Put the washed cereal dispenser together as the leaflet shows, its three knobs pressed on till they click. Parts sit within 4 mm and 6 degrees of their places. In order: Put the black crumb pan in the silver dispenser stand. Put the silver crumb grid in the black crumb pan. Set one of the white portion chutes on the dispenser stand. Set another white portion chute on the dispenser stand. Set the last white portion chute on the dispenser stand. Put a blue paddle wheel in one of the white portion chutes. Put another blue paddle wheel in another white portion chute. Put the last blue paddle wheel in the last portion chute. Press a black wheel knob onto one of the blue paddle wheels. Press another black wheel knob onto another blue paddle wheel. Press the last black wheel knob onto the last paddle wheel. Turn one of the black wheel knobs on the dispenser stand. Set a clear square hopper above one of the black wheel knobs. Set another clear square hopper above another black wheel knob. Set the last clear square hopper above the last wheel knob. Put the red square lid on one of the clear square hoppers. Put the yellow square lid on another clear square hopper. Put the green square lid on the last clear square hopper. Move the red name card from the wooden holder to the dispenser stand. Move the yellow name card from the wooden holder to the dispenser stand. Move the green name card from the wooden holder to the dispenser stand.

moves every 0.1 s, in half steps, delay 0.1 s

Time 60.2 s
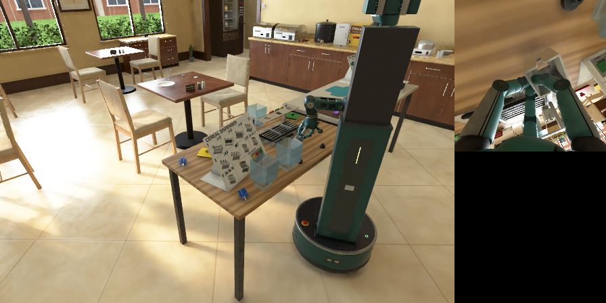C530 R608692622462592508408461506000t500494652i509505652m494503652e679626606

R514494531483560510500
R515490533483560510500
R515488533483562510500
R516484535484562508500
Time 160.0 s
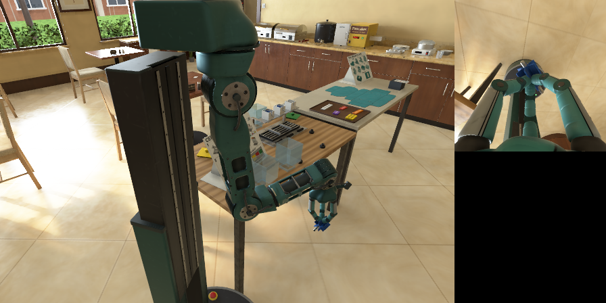C530 R578671429509599489465493407000t500493651i509505652m494503652e503625401

hold
hold
hold
hold
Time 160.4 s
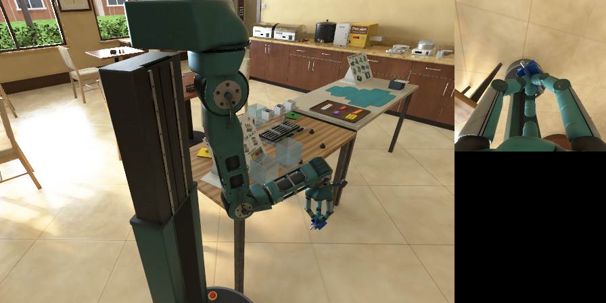C530 R576671429510599489465493407000t500493651i509505652m494503652e502625401

hold
hold
B500500500
B502500502
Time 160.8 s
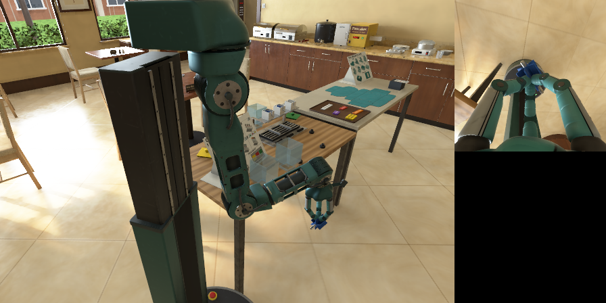C530 R576671430510599489465493407000t500493651i509505652m494503652e502625401

B506500505
B510500509
B513500513
B517500517
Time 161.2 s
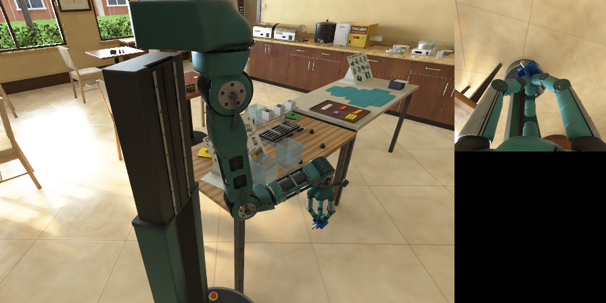C530 R578671430510599489467493406000t500493651i509505652m494503652e505625400

B522500521
B526501525
B529501529
B533501532
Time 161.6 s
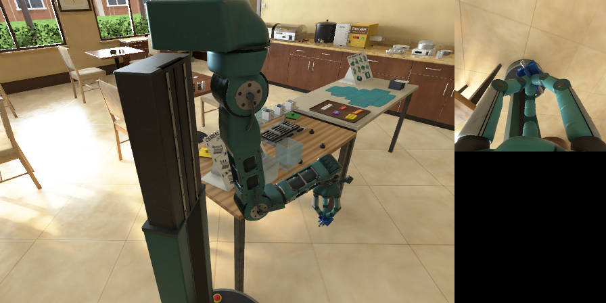C530 R584671434511599490473493404000t500493651i509505652m494503652e514625400

R501500502 B537501535
B540501539
B543502543
B547502548
